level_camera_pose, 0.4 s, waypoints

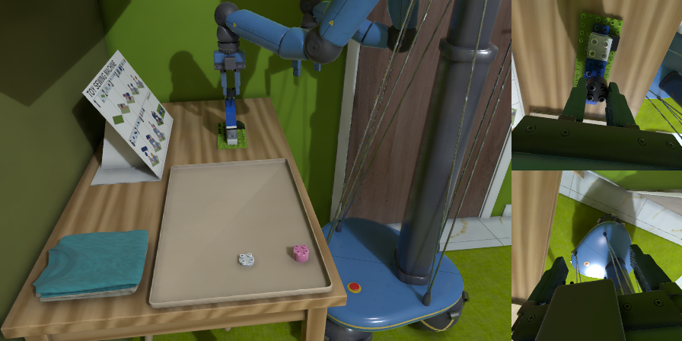R 182 416 1414, 0 100 -1, 78 0 62, 94. L -86 413 1194, 0 100 0, 100 0 9, 30. Base. Camera 574, -1 51 86, 100 2 0
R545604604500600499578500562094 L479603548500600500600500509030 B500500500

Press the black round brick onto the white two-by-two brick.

L476605560500600500600500510001
